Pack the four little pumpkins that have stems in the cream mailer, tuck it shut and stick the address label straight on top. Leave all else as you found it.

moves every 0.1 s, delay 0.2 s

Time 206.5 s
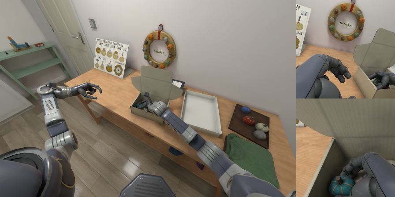C546 R489643365425564517537520591035t515521625i524571626m507571626r490541565l479539559e572621277 L425608360584550481466522409035t515478624i524429625m506428625r490460566l479461560e413612286

R501495499t501494500m500506500
R501490499t500498500m500501500
R501483499
R500475499
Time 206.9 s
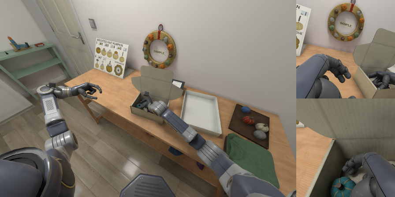C546 R489642365425564517537520591067t515506624i524588625m507588625r490540566l479539559e572621277 L425608360584550481466522409035t515478624i524429625m506428625r490460566l479461560e413612286

R501469499
R504462497e505487513
R510459493499500500500e508487512
R525470485498501501500e515497497
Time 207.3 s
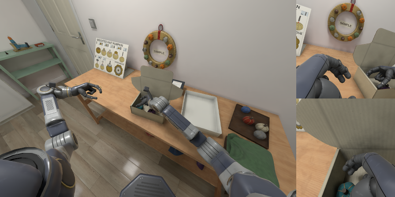C546 R489632365425564517538520591068t515505625i524588625m507588625r490540566l479539559e572618280 L425608360585550481466522409035t515478624i524429625m506428625r490460566l479461560e413612286

R539484477498502502500e521509481
R546493473498502502500e523515471
R547497472497502502500e520516467
R547499472497502502500e517515465
